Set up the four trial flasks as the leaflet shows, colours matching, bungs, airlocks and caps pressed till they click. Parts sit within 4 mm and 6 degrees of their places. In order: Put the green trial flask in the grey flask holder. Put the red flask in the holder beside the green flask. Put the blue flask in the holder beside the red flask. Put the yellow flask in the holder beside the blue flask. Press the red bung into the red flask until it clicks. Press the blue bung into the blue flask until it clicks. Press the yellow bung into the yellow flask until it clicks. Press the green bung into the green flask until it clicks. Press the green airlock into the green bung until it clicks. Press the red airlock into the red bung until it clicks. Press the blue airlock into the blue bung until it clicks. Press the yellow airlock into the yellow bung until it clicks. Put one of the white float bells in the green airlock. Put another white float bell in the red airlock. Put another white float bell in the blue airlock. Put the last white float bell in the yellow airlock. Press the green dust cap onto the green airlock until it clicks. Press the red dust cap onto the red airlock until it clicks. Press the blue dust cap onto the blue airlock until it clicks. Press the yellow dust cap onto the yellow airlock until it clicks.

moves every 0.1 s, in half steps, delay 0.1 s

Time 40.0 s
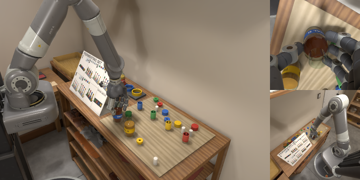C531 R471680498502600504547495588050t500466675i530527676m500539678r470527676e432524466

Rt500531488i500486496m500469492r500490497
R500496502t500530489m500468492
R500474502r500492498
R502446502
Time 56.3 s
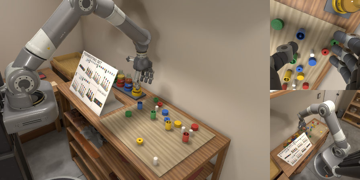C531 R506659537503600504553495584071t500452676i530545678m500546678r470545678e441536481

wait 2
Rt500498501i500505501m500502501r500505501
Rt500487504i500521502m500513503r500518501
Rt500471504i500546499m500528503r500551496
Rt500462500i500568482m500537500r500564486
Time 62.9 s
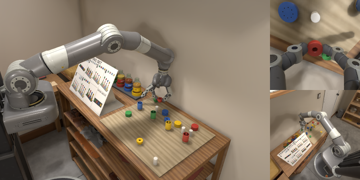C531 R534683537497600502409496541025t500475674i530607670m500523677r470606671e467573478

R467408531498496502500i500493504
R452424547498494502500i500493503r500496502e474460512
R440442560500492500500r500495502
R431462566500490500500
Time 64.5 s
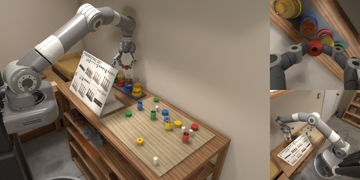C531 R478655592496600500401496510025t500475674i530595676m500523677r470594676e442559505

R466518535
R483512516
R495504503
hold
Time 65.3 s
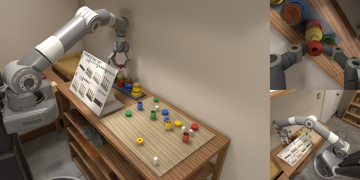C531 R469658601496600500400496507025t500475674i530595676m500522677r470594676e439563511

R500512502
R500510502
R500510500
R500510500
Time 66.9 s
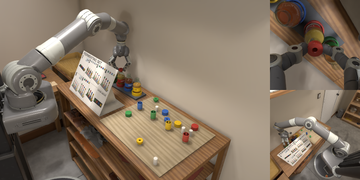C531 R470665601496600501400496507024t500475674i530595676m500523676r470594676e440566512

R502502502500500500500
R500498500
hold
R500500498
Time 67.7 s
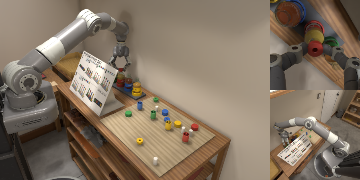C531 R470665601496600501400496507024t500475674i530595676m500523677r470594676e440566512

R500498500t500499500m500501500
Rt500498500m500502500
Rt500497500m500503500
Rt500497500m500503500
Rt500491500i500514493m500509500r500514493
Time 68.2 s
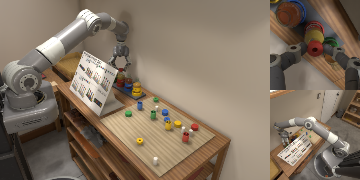C531 R470665601496600500400496507030t500472675i530595676m500526677r470594676e440566512

Rt500492501i500517491r500517491
Rt500494501i500520488m500505501r500520488
R500496500t500496501i500516489m500503501r500518488
R500472500i500513490r500513490
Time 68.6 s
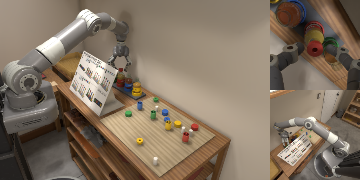C531 R470665601497600500400497507046t500465675i530611668m500534678r470610668e440566512

R503450494500502500500m500501500r500508493
R521450469500510500500i500504496
R539468441500520500500i500502498r500503498
R547484432500530500500
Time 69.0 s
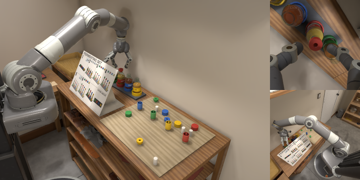C531 R471657598497600500401497510049t500463676i530623658m500535678r470623658e439561509

R544494434500534502500
R542500440500534502500
R539500443500534500500
R536500447498536500500
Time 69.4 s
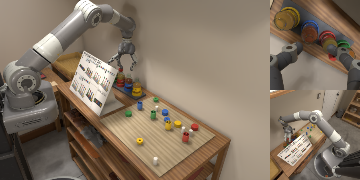C531 R481655584497600502406496534049t500463676i530624657m500535678r470625657e443552499

R534500449498536500500
R534502451500534500500
R534500451500534500500
R534502452500534500500
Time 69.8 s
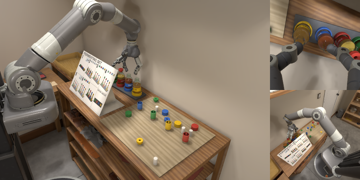C531 R489655572498600502419497558049t500463676i530624657m500535678r470625657e445548492

R531504454500534500500
R531504454500534502500
R532504452500536502500
R531506454500536500500
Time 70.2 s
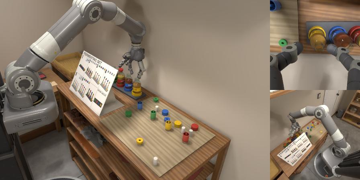C531 R496656562498600503438496578049t500463676i530624657m500535678r470625657e446545487

R529508456500534500500
R531508456500534500500
R531508456500534500500
R529510454498534500500
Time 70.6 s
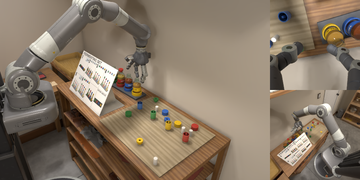C531 R503657552498600504462496592049t500463676i530624657m500535678r470625657e447543483

R529510456498534500500
R531510456500534500500
R531510454500534500500
R532512452500536500500
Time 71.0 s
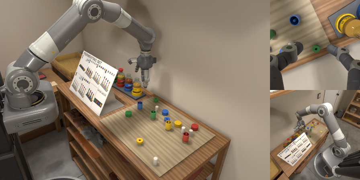C531 R510660542499600503488497599049t500463676i530624657m500535678r470625657e448543480

R531514454500534498500
R531516454500534500500
R534516452500534500500
R536518449500534500500
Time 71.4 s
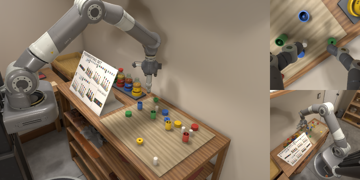C531 R517663531500600504515496599049t500463676i530624657m500535678r470625657e450543477

R534518449500534500500
R536520447500536500500
R539522445500536498500
R541522442500534498500
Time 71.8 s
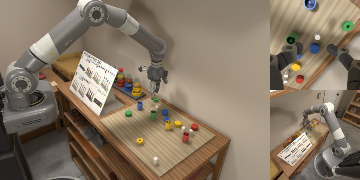C531 R525667520501600503542497591049t500463676i530624657m500535678r470625657e453546474

R542524436500532500500
R547528430500528500500
R549532431500520500500
R537534443500510500500
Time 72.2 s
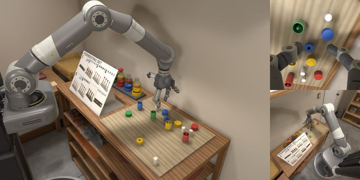C531 R535673505502600503563496577049t500463676i530624657m500535678r470625657e458550470

R524532463
R513518484
hold
hold
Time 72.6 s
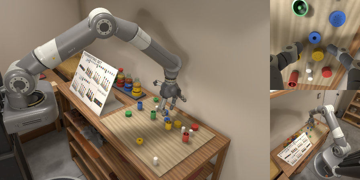C531 R541679496502600503567497574049t500463676i530624657m500535678r470625657e463555467

hold
hold
hold
R500522500
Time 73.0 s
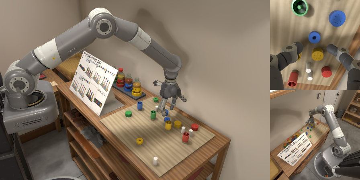C531 R541679496502600503567496575049t500463676i530624657m500535678r470625657e463555467

R500544500
R502552500
R502546500
R500538498
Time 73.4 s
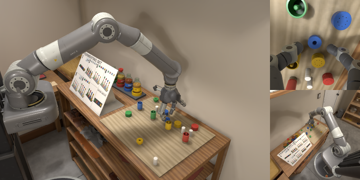C531 R542688496502600503567497575049t500463676i530624657m500535678r470625657e465560467

R500528498t500504500m500495500
R500518500t500512500m500488500
R500510500t500512500m500488500
Rt500508500m500493500
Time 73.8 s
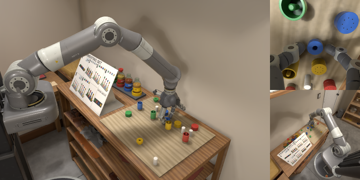C531 R542694496502600503567497575036t500469676i530624657m500528678r470625657e467564468

Rt500509498i500498502m500486496r500498501
Rt500519492i500494505m500469486r500495504
Rt500530486i500493506m500454474r500493506
Rt500529487i500492506m500457477r500492506
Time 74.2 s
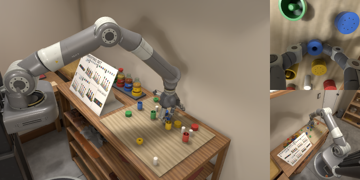C531 R542694496502600503567497575026t500474675i530621660m500523677r470622659e467564468

Ri500492506r500492506
R500496502i500492506m500457477r500492506
R497474504i500492505r500492505
R493448509i500492505r500492505
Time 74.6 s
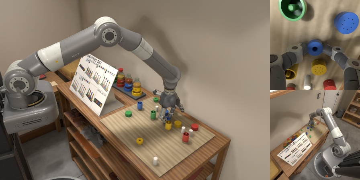C531 R542693496502600503567497575025t500475675i530612667m500523677r470612667e467564468

R479430529500496500500i500492505r500492505
R466428553500492500500i500492505r500492505
R455438570498488500500i500492504r500492505
R450448579498484500500
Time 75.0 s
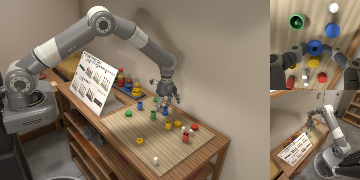C531 R536678505503600503563496577025t500475675i530602673m500523677r470602673e461554470

R447456583500480502500i500495502r500496502
R447458583500478502500i500496502
R447460583500478500500
R445462585500476500500
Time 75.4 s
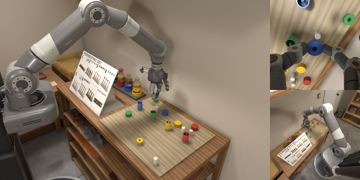C531 R524668523502600503550496586025t500475675i530596676m500523677r470597676e453547476

R445464585500476502500m500457478r500499500
R445466585500476502500
R444470587500474500500
R444472587500474500500r500499500
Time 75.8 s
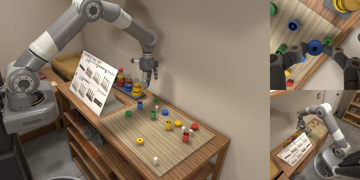C531 R512661542501600503533497594025t500475675i530594676m500523677r470596676e446543483

R444474589500474500500
R444480589500476500500
R442488588500478502500
R442492588500480502500
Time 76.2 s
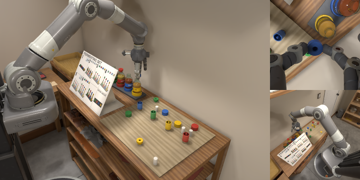C531 R499655562501600503514497599025t500475675i530594677m500523677r470595676e441543491

R442498586500482500500
R445504583502486500500
R458514566
R473518544
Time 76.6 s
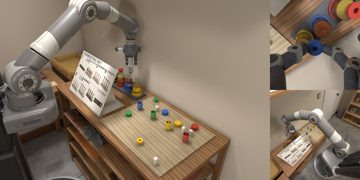C531 R486656581500600503502497600025t500475675i530594676m500523677r470595676e438548501

R487512520
hold
R500500498
hold
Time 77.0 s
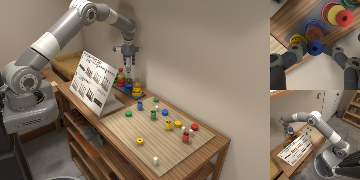C531 R484658585500600503502497600025t500475675i530594677m500523677r470595676e437552505

hold
hold
R500502498
R502506500
R502510500
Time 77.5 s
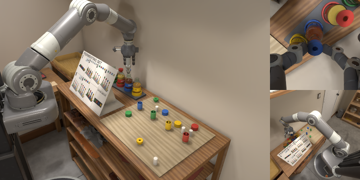C531 R484658585500600504502496600025t500475675i530594677m500523677r470595676e437552505

R502512500
R500510500
R500510500
R500510500
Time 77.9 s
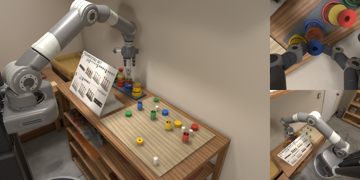C531 R484661585500600504502496600025t500475675i530594677m500523677r470595676e437553505

R500510500
R500510500
R500510498
R500512498
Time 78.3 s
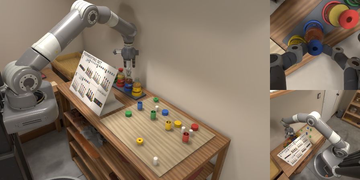C531 R484663585500600504502496600025t500475675i530594677m500523677r470595676e438554506

R500512500
R500512500
R500512500
R500516498
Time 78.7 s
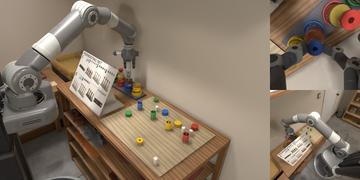C531 R484665585500600504502496600025t500475675i530594677m500523677r470595676e438555506

R500520500
R500524500t500528488m500456477
R500528500498498500500t500529487m500455476
R502502502500500500500
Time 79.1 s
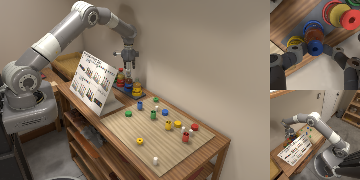C531 R484666586500600504502496600024t500475674i530594677m500523677r470595676e438555506

R500494500
R500496498500500500500
hold
hold
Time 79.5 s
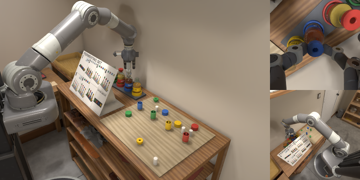C531 R484666585500600504502496600024t500475674i530594677m500523677r470595676e438555506

hold
R498496498498498500500t500521492m500467485
Rt500506498m500490497
R498498500500498500500t500499500m500501500
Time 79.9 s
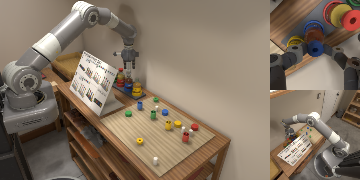C531 R484666585500600503501497600025t500475675i530594677m500523677r470595676e438555506

Rt500498500m500502500
Rt500497500m500503500
Rt500496500i500502499m500504500r500502499
Rt500490500i500516492m500508500r500515492
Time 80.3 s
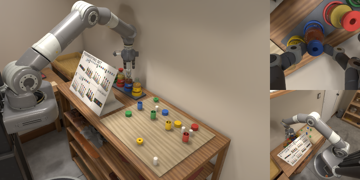C531 R484665585500600503500497600031t500472675i530594677m500526678r470595676e438555506

Rt500489500i500517491r500520489
Rt500494501i500516490r500520488
Ri500513491r500516489
Ri500513490m500501500r500510492
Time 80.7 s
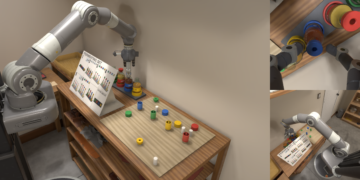C531 R484665585500600503500497600048t500463675i530612667m500534678r470616665e438555506

Ri500510492r500506494
Rr500503497
Ri500504496
R500488500t500499500m500501500r500502499
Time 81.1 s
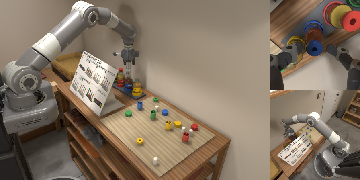C531 R484666585500600503500497600048t500463676i530622660m500534678r470623658e438555506

R500462500
R507448481i500504496
R522454449i500503497m500501500
R534472422
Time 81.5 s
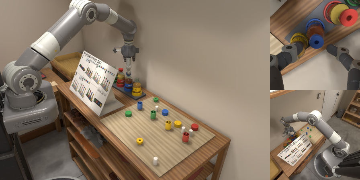C531 R485657582500600504500496600049t500462676i530622660m500535678r470625657e437551504

R540488411
R540496409
R540498407i500503497
R541500405
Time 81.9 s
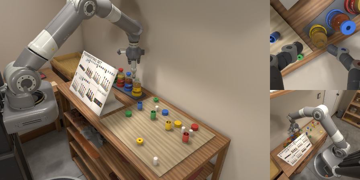C531 R494655563500600504500496600050t500462676i530621661m500535678r470625657e439542492

R537504404
R533506404500502500500i500503497
R527508401
R523510400i500503497
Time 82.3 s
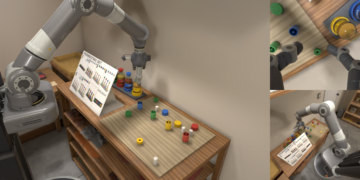C531 R502656541500600504501496600050t500462676i530619662m500535678r470625657e441536480

R519512402i500503497
R513516401i500503497
R507518398i500503497
R505520400
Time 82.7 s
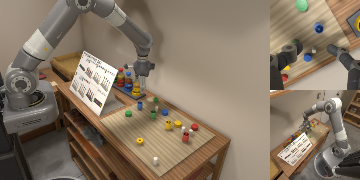C531 R506659519500600504501496600050t500462676i530616664m500535678r470625657e442532469

R503522401i500505496
R499524401498502502500i500506495
R495524402
R493526402i500505496
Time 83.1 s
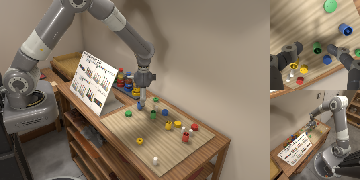C531 R506664496500600504502496600050t500462676i530618663m500535678r470625657e441529459

R493526402i500505496
R491526401i500505496
R491528401i500503497
R492528404
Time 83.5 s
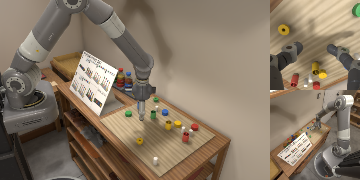C531 R504670474500600504502496600050t500462676i530623659m500535678r470625657e442528449

R492528406
R492530422
R494532445
R497524469
